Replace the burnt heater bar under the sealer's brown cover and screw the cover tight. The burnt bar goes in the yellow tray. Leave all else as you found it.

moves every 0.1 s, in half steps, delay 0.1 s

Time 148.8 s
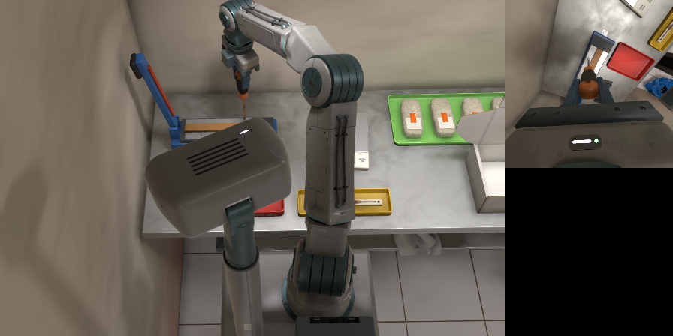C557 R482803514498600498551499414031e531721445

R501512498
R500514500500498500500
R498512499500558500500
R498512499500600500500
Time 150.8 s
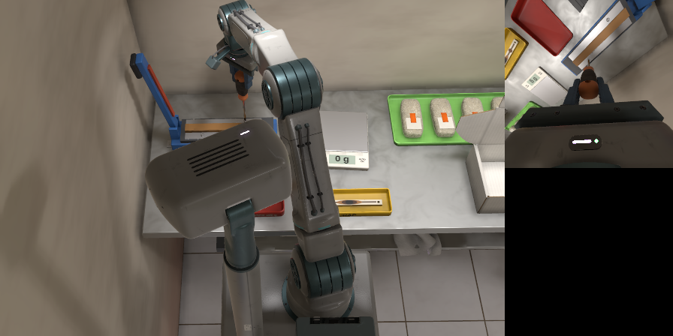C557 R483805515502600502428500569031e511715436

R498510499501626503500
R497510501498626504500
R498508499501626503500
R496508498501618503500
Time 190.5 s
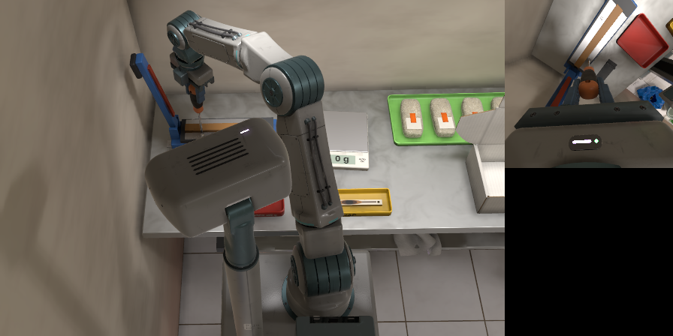C557 R453803502498600500577502436031e512718440

R500500500500470500500
hold
hold
hold
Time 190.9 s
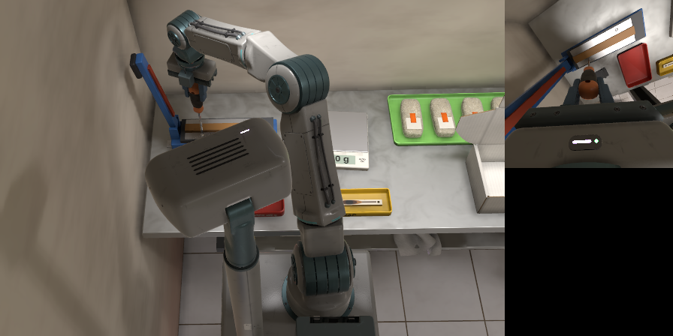C557 R453803502498600500594501465031e514719442

R500506500
R501512498502500501500
R501520498
R500520500500508500500
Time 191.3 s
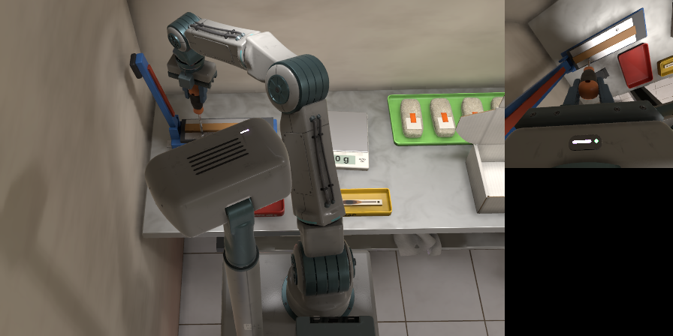C557 R453805502498600500594502465031e514719442

R501516503500550500500
R499516502497594501500
R499516502497618501500
R499516502497624501500
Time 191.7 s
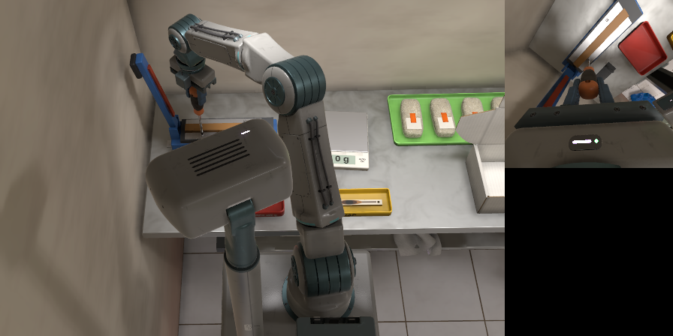C557 R453805502498600500578502437031e512718441

R499516502497626501500
R499516502496626500500
R499516502496626500500
R499516502496626500500
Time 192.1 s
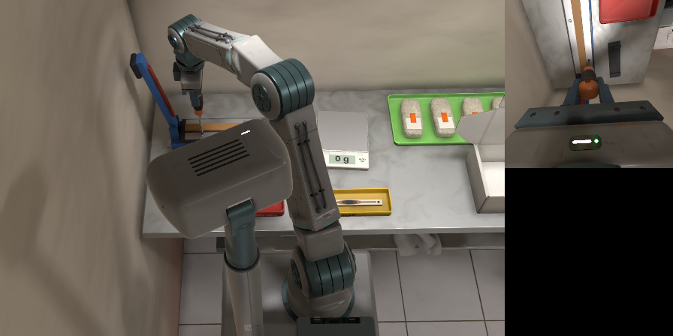C557 R453805502498600501490501400031e507717437

R500516500496626500500
R500516500496624500500
R500516500496624500500
R501516498495626502500
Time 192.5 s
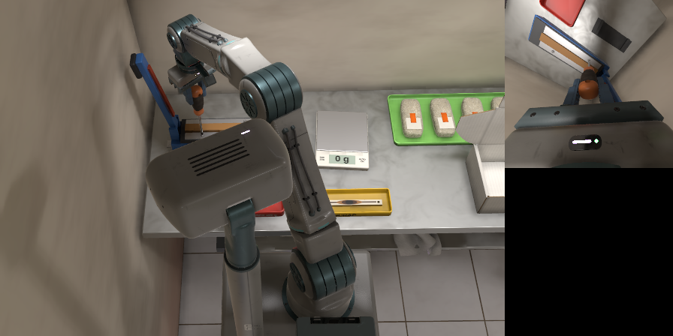C557 R454805503499600501417500444031e501716434

R501516498496626503500
R499516497496624503500
R497516496495624502500
R496516498495626502500
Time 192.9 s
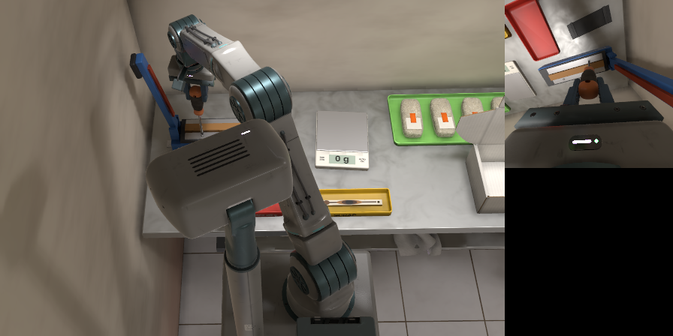C557 R454805503500600501404499528031e497716431

R497516496496626503500
R497516496496626503500
R496516498496624505500
R496516498496624505500
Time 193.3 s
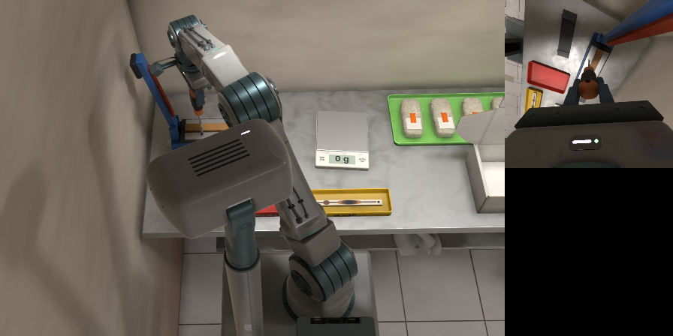C557 R454805503500600501451499587031e491716428

R495516497496626503500
R495512497496610503500
R496498500499530502500
R497486501499444502500
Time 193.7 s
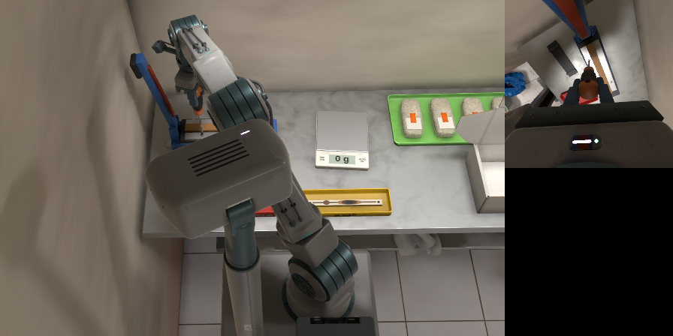C557 R454805502500600500537500593031e487717426

R498488499501396503500
R502498501501386503500
R500506500502386501500
R499504502503386499500
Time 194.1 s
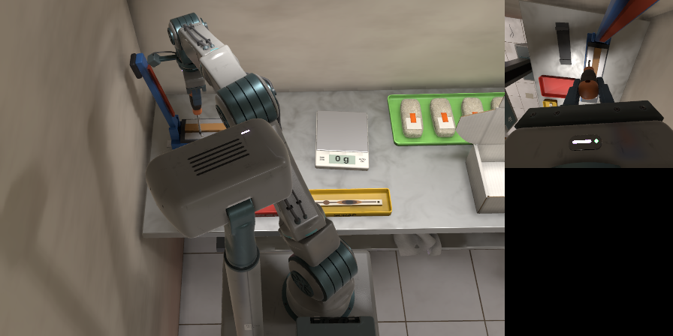C557 R454804502499600499468500595031e490716427

R500500500503386499500
R502498501503384499500
R501500503503384499500
R500500500501384498500
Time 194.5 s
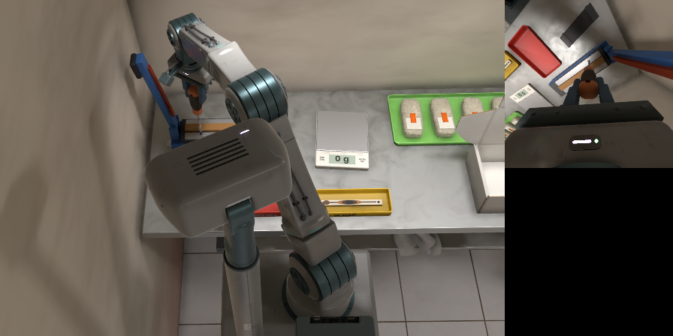C557 R454805503499600500409499541031e495716430

R500500500501386498500
R500500500503386499500
R500500500502386501500
R499498497502384501500
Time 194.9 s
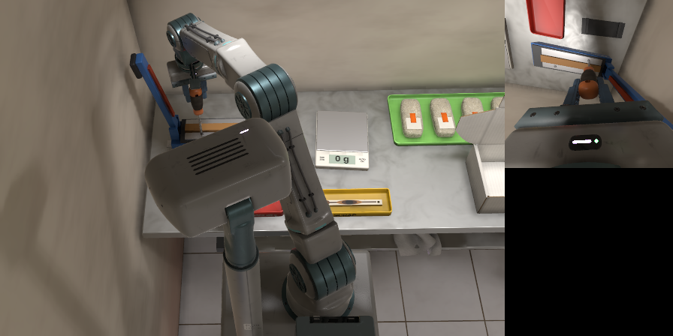C557 R454805503499600500404499471031e499716433

R500500500501384498500
R500500500503384499500
R500500500503386499500
R501500498503386499500
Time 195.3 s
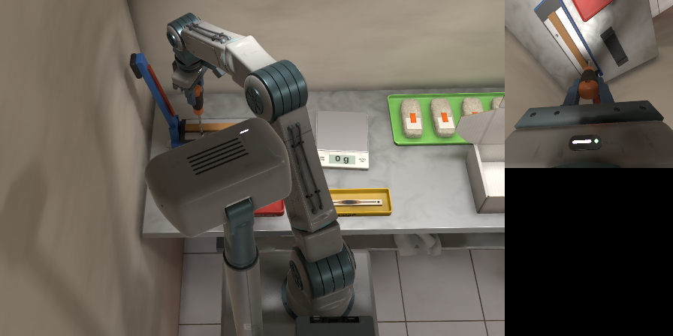C557 R453805503499600501466500406031e504716435

R501500498501386498500
R501500498501384498500
R501500498502384501500
R501500498502384501500
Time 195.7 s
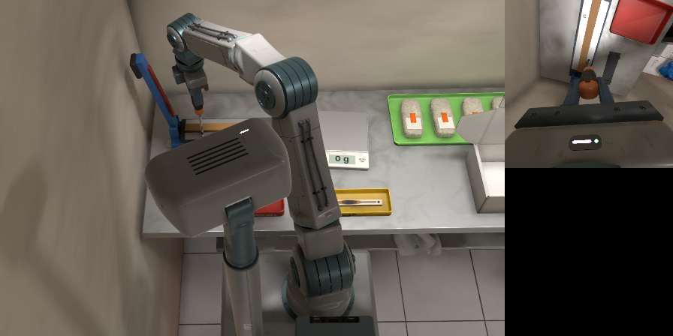C557 R453805502499600500546501411031e509717438

R501502498503386499500
R500508500503394499500
R500514500500440500500
R502516501500498500500
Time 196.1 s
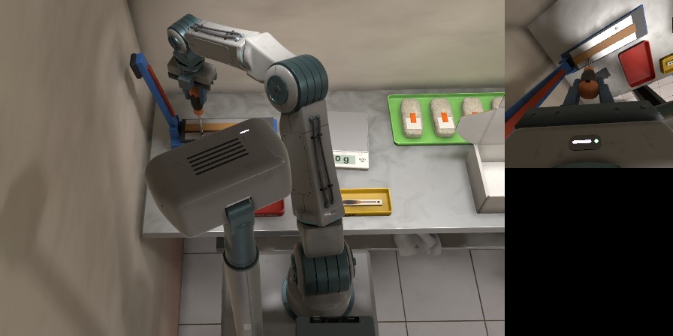C557 R453805502498600500595502468031e514719442

R499518502500556500500
R499518502497598501500
R498518504497618501500
R499516502497622501500
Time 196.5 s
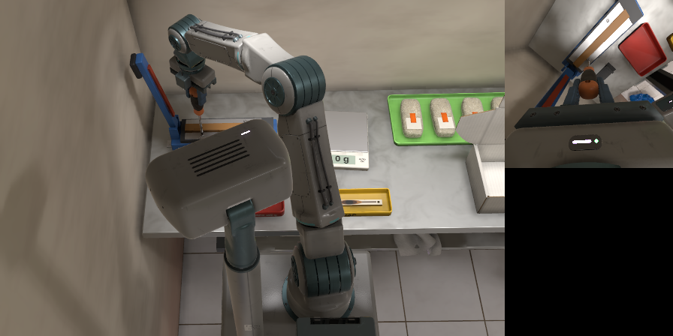C557 R454805502497600501572502430031e512718441

R499516502497622501500
R499516502497624501500
R499516502496624500500
R499516502496624500500
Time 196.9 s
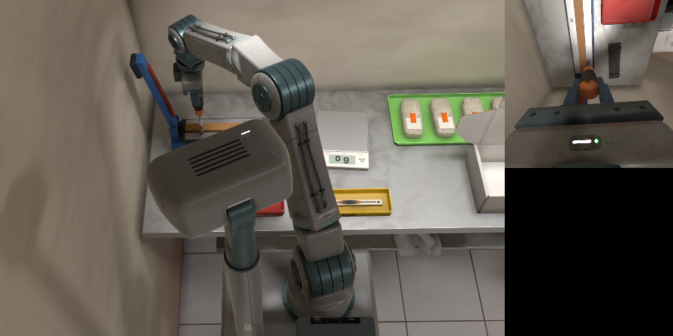C557 R454805502498600501495501400031e507717437

R500516500496622500500
R500516500497622501500
R500516500497622501500
R500516500495624502500
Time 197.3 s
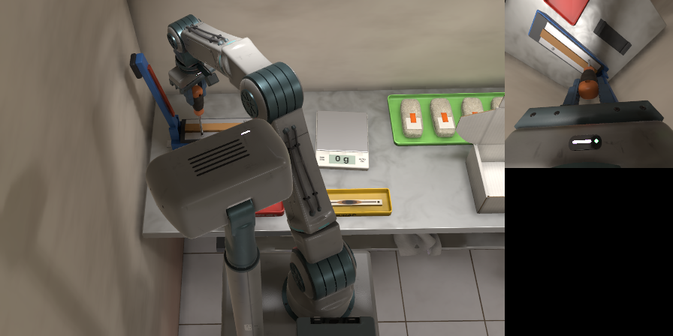C557 R454805503499600501428500430031e502716434

R498516499495624502500
R499516497496624503500
R497514496496622503500
R499514497496622503500
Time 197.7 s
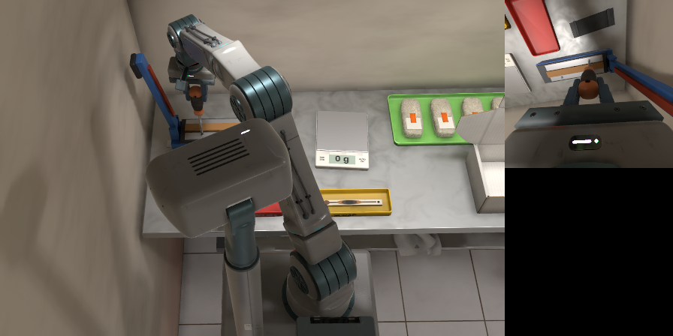C557 R454806503500600501402499519031e497716431

R496514498495624502500
R496514498496616503500
R496514498496578503500e477504491
hold
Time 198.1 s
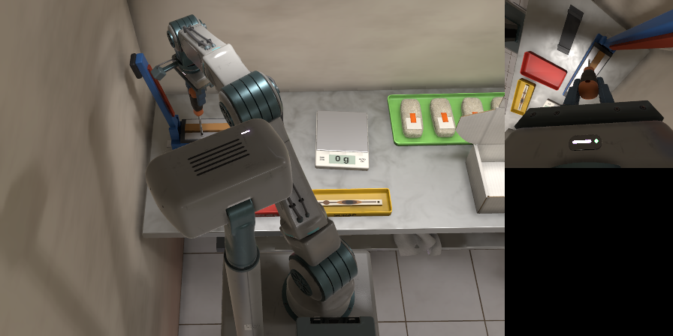C557 R454806503500600500438500579031e492717429

hold
R498514499499506502500
hold
R496514498499510502500
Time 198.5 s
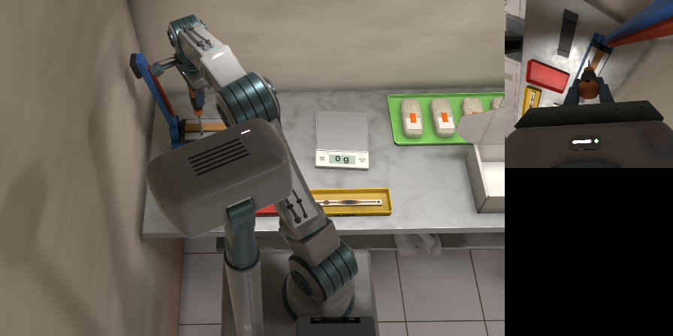C557 R454806503500600500449500586031e490717428

R496514498498532504500
R498514499498554504500
R498514499496544503500
R498514499497522501500
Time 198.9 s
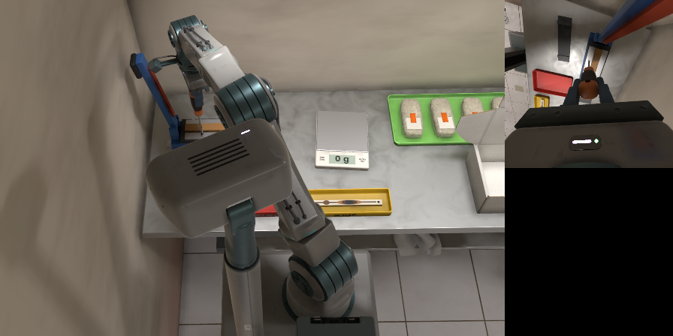C557 R454806502499600500468499595031e490716427

hold
hold
R498494499499502502507
R500474500499490502500
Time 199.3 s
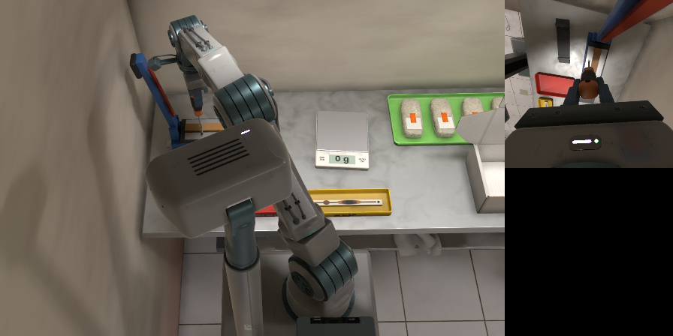C557 R454806502499600500471500596031e489717427

R502448505499456502500
R512434512500422500500
R519434525501398498500
R526442534501388498500
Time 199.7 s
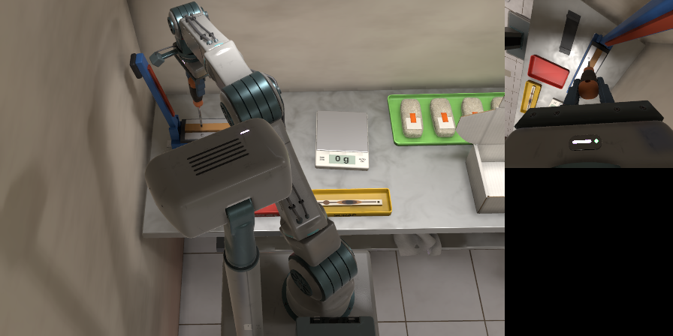C557 R455796504499600499437500578032e493715427

R532456544500384500500
R539476552498384499500
R543500558496384498500
R541522557495384497500
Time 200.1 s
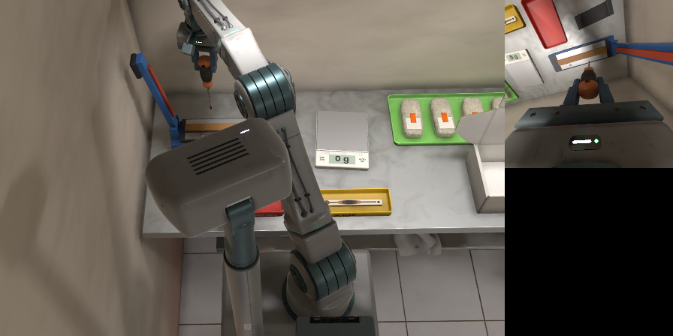C557 R462788514500600498400500507032e499717434

R539538552488386492500
R538550545485388484500
R536560540481390475500
R535566534479394465500
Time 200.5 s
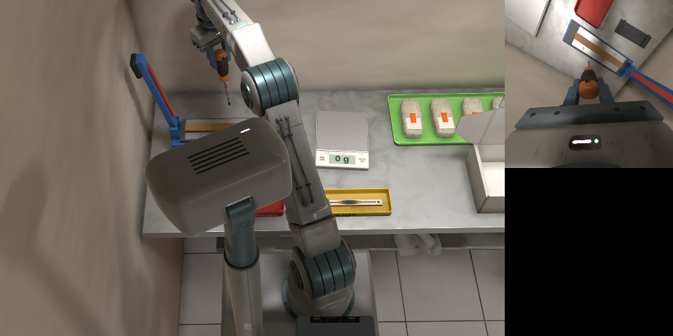C557 R470796524511599492426503433032e501727447

R533574533480404457500
R531580533486418451500
R529588527492444447500
R527594522496470443500
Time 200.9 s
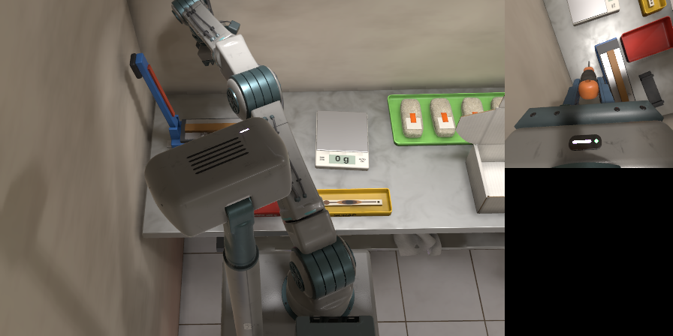C557 R477812531545589497483505402032e493742456

R522600519500490440500
R515600514501500443500
R510592507503502457500
R505580503504502473500
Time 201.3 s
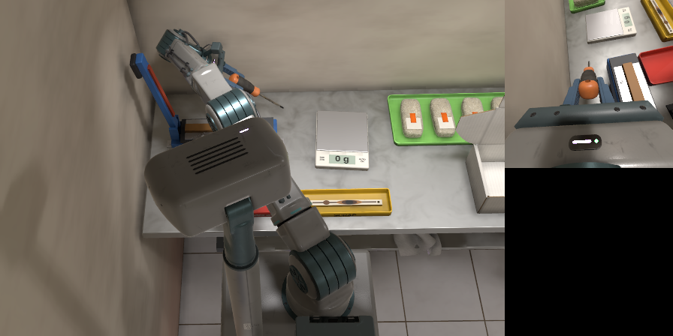C557 R481830535573568500493508401032e480766460

R499562502504500495500
R492550503502498514500
R487538505501496531507
R484534506502496538500
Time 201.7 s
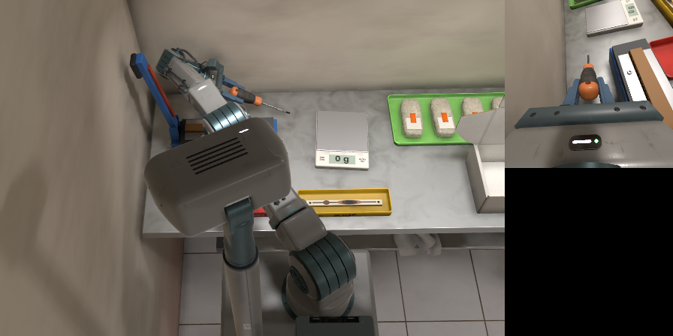C557 R481845535577564502494511401032e477779461

R482532505504496542500
R482532505502496541500
R485530504503496541500
R487532505503496541500
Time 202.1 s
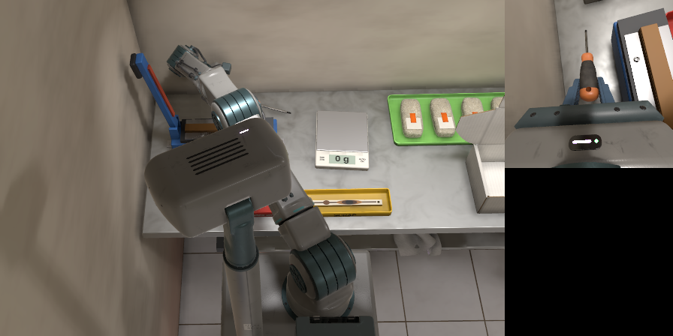C557 R477851536556583505494511401032e483768462

R487532505503496541500
R488532506503494541500
R490530506503494541500
R491528505503496541500
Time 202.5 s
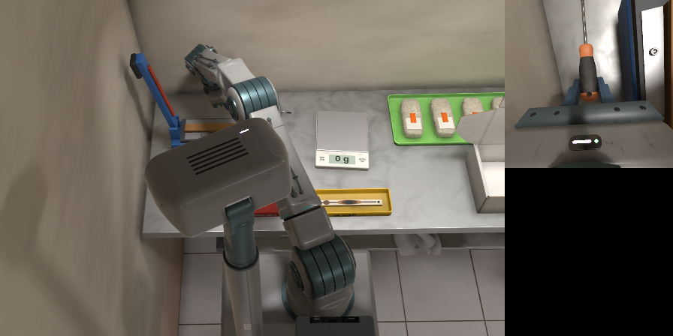C557 R475858537530595508494511401032e492760464

R491526505502496538500
R494526504502496532500
R496520503502498523500
R497514501502498514500
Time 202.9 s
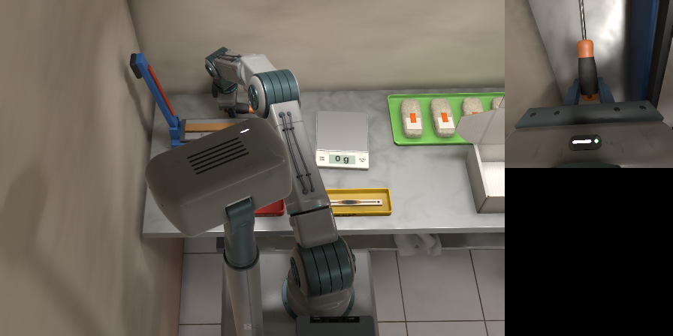C557 R473864538506599510494511401032e503756467

R500510500
R500512500499500502500
hold
hold
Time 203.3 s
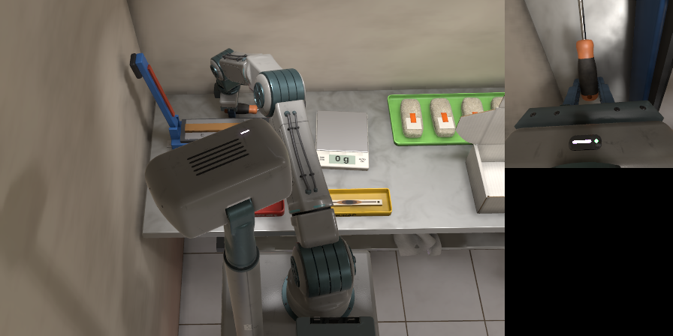C557 R473864538501599511494511401032e506756467

R500510500
R501508498499500502514
hold
hold
hold
